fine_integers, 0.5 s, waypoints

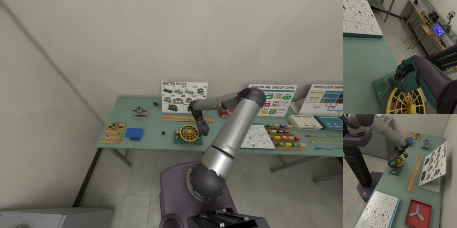R 406 -171 118, 1 -1 -100, -90 -44 0, 21, tips 16 29 124, 24 64 125, 6 65 125, -10 43 56, -22 42 51. Base. Head -10 52. Camera 17 140 901, 61 -11 -79, -17 -99 0
40625,-17142,11775,26640,-16612,126,2074,1578,2858,12413,2401,6367,12480,575,6498,12467,-991,4313,5570,-2206,4200,5100,0,0,0,-1733,9071

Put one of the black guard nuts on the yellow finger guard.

40512,-17175,11586,10458,-29655,32,588,1883,4514,11929,2299,5876,12304,626,5641,12209,-1004,4288,5578,-2159,4168,5091,-7,-6,-3,-1710,9045
